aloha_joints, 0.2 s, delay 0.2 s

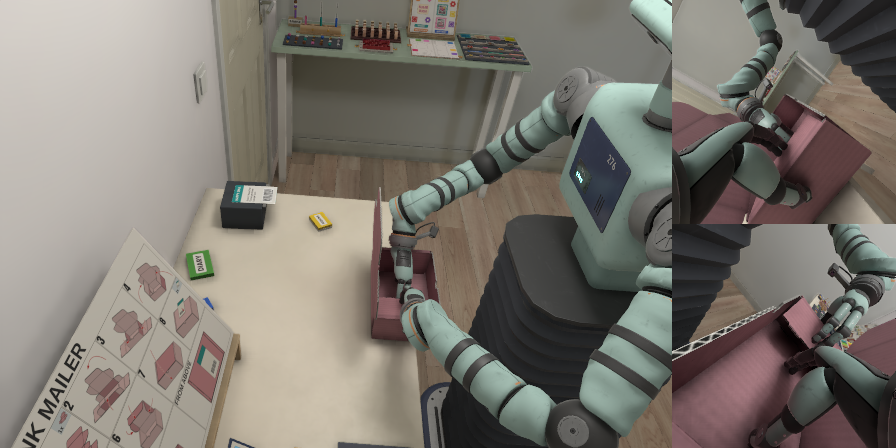R joints 23 25 -40 94 80 -74 -32, 375 -49 13, 8 3 -100, 1 100 3, 81, tips 13 -9 102, 18 89 104, 4 88 106. L joints 31 43 -54 101 98 -47 -48, 370 58 61, 14 -27 -95, 4 96 -27, 54, tips 14 -8 105, 18 -75 105, 4 -75 105. Torso joints 334. Base. Camera 540 779 907, 0 -77 -64, -100 -4 6
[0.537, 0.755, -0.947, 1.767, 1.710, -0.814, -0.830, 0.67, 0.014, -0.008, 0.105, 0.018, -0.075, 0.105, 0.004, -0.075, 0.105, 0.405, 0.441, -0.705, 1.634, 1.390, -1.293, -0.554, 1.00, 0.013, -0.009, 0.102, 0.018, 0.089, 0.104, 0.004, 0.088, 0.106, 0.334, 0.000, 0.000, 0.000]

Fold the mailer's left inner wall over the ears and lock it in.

[0.554, 0.730, -1.000, 1.784, 1.352, -0.809, -0.614, 0.51, 0.013, -0.015, 0.104, 0.018, -0.068, 0.105, 0.003, -0.069, 0.105, 0.404, 0.434, -0.710, 1.621, 1.382, -1.289, -0.555, 0.87, 0.015, -0.006, 0.103, 0.018, 0.089, 0.105, 0.004, 0.084, 0.107, 0.333, 0.000, 0.000, 0.000]
